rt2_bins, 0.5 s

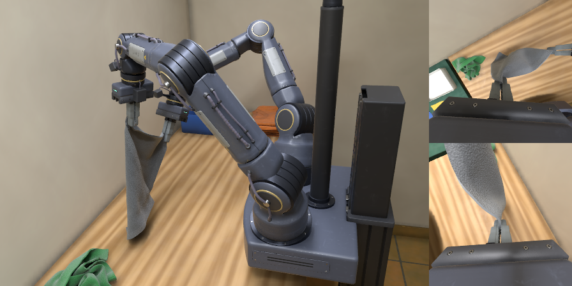R 509 -148 270, 19 42 -89, 93 -35 3, 3. L 515 43 409, 16 0 -99, -49 -87 -8, 3. Base. Camera -46 979 809, 29 -86 -41, -95 -29 -5

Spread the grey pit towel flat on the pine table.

0 123 134 163 99 141 150 255 121 151 130 135 138 58 254 128 128 128
